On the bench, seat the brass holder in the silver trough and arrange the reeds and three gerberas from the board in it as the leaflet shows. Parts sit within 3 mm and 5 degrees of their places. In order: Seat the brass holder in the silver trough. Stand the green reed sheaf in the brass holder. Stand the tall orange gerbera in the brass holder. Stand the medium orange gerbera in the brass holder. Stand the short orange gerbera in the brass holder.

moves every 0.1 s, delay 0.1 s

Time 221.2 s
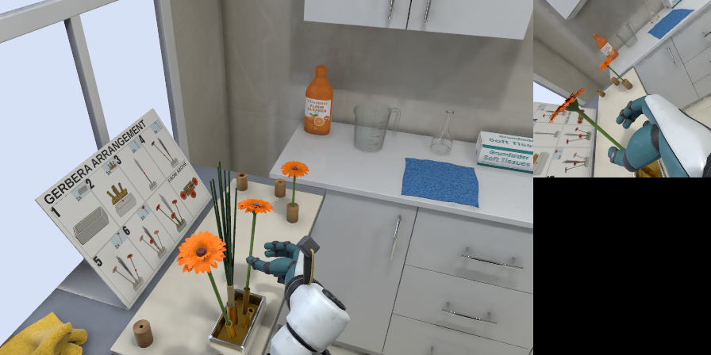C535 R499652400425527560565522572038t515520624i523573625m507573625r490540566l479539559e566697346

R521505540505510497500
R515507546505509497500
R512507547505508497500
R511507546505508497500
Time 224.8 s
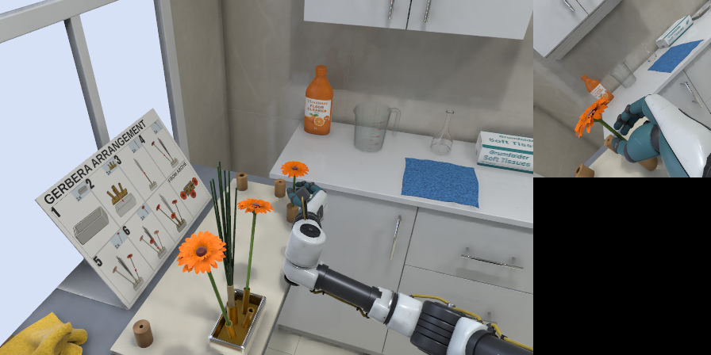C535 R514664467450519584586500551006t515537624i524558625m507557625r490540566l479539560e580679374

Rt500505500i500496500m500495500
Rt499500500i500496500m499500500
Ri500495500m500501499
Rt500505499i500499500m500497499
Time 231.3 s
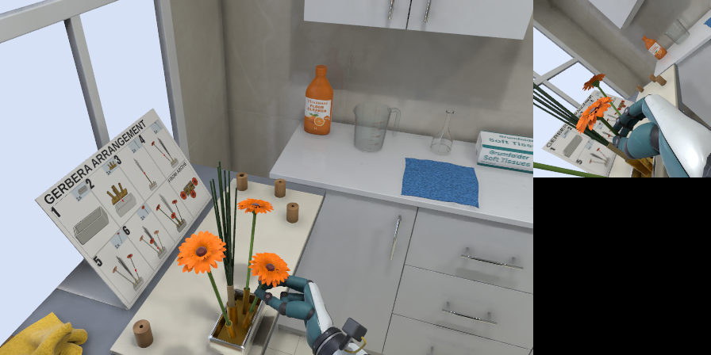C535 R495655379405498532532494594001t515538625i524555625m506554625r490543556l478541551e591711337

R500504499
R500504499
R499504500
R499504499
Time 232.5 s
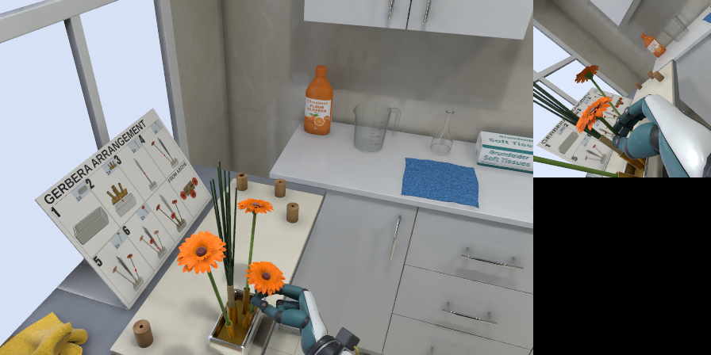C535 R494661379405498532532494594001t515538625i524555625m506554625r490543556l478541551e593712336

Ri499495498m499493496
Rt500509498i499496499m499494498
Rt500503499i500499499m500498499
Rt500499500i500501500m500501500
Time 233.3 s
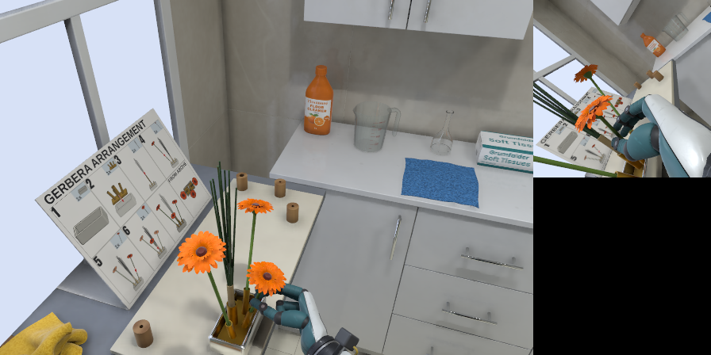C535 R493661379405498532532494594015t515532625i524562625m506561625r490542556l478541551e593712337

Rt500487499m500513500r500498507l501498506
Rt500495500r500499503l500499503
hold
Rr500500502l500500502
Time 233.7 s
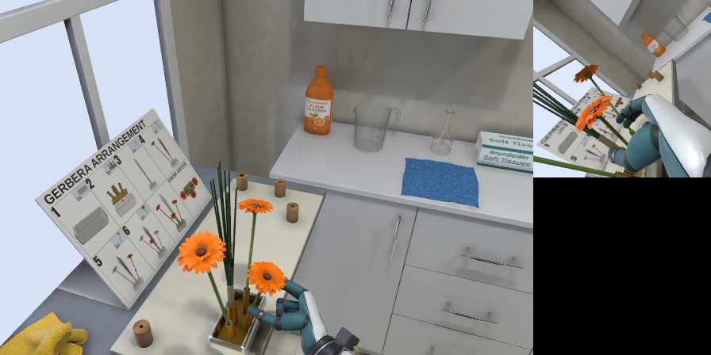C535 R494661379405498532532494594040t515519624i524574625m506574625r490541562l478539556e593712336

Rr500501503
R502498498
R510498495r500500502l501500502
R521498490
R531499485
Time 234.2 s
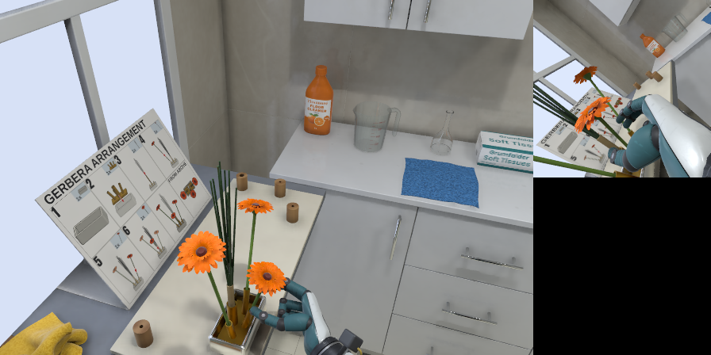C535 R499661377405498532532495595040t515519624i524574625m506574625r490541565l479539559e597713336

R536499481r500499501
R535499481
R531498483
R523498487
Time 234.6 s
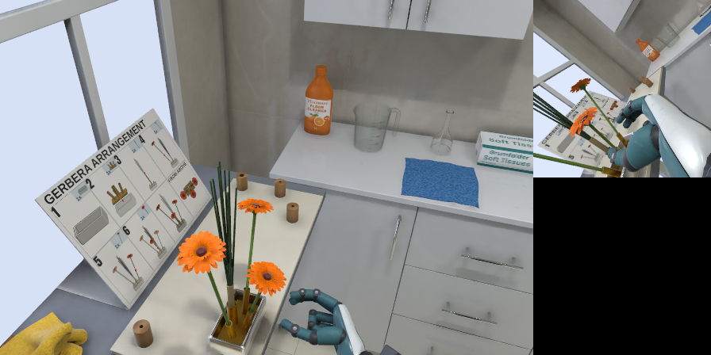C535 R511661371405498532532495594040t515519624i524574625m506574625r490540566l479539559e608715331

R516498491
R509498494
hold
hold
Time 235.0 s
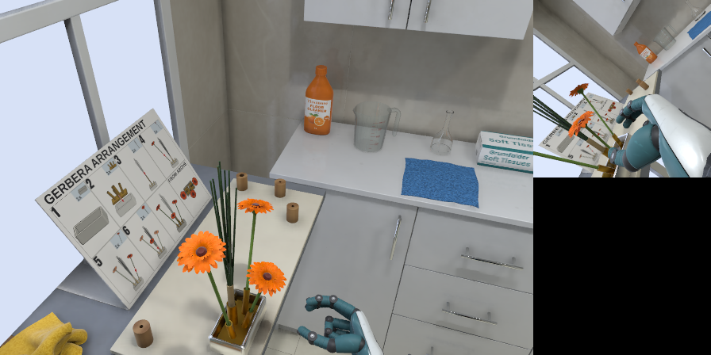C535 R516661368405498532532494594040t515519624i524574625m506574625r490540566l479539559e612716328

R500499499
hold
hold
R501498499
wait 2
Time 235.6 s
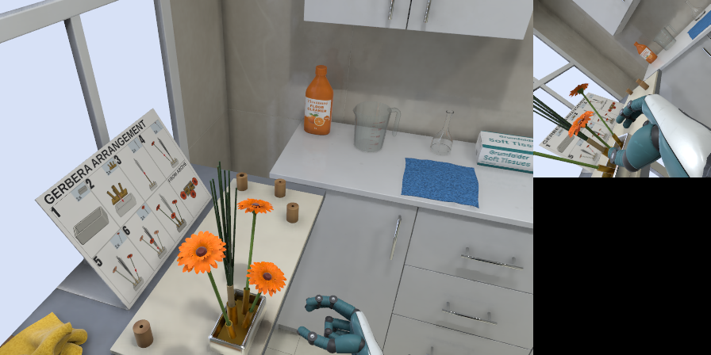C535 R516661368405498532532494594040t515519624i524574625m506574625r490540566l479539559e612716328

hold
hold
hold
hold
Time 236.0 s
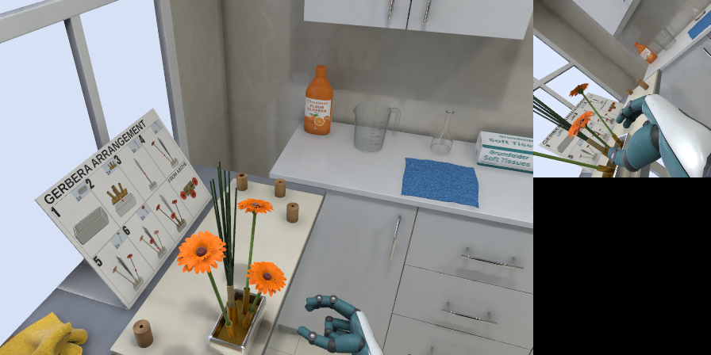C535 R516661368405498532532494594040t515519624i524574625m506574625r490540566l479539559e612716328

hold
hold
hold
hold
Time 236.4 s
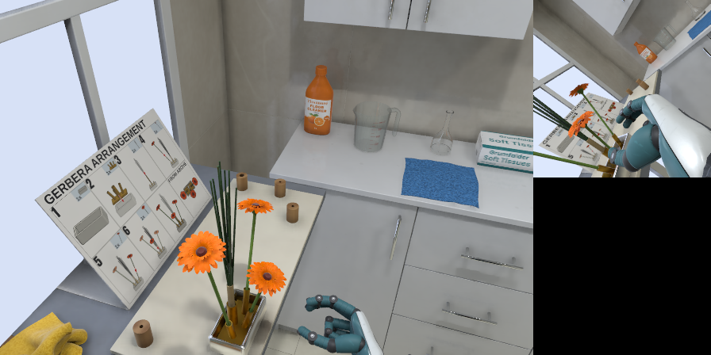C535 R516661369405498532532494594040t515519624i524574625m506574625r490540566l479539559e612716328

done
